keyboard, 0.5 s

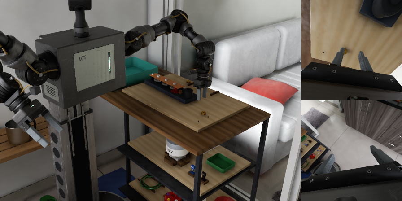R -312 576 936, 68 71 -18, -11 -15 -98, 110. L 293 837 1774, 0 100 0, 68 0 73, 44. Base. Camera 943, 0 44 90, 100 0 0

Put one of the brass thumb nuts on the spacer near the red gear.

L> d7 f38 s35 q1
